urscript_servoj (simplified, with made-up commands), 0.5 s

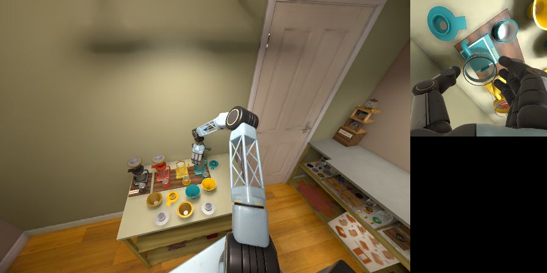R joints 36 60 35 83 -40 51 -119, 810 -194 145, -1 1 -100, -65 76 1, 87, tips 0 -53 176, 30 51 178, 0 57 179, -30 49 178. Torso joints 631. Base. Camera 19 162 1000, 73 -38 -58, -46 -89 0
servoj([0.6323, 1.0466, 0.6166, 1.4431, -0.6943, 0.8864, -2.0760])
rq_move(110)
set_thumb([0.000, -0.053, 0.176])
set_index([0.030, 0.051, 0.178])
set_middle([0.000, 0.057, 0.179])
set_ring([-0.030, 0.049, 0.178])
set_torso([0.631])
set_base([0.000, 0.000, 0.0000])

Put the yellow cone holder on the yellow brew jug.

servoj([0.5926, 0.9320, 0.5918, 1.5590, -0.6255, 0.8514, -1.8368])
rq_move(107)
set_thumb([0.000, -0.056, 0.176])
set_index([0.030, 0.054, 0.178])
set_middle([0.000, 0.055, 0.179])
set_ring([-0.030, 0.054, 0.178])
set_base([0.000, 0.000, -0.0002])
